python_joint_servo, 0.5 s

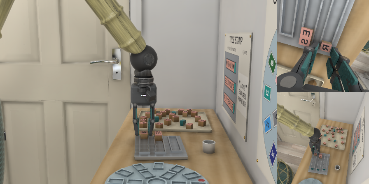R joints 159 -11 4 120 16 -38 112, 617 -127 841, 0 2 -100, -89 46 0, 30. Torso joints 419. Camera 147 -1005 1150, 45 87 -18, 89 -46 -1
arm.servo_j([2.767, -0.191, 0.068, 2.098, 0.274, -0.663, 1.963])
arm.gripper.move(0.030)
torso.move(0.419)

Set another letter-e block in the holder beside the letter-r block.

arm.servo_j([2.792, -0.184, 0.066, 2.084, 0.262, -0.703, 1.948])
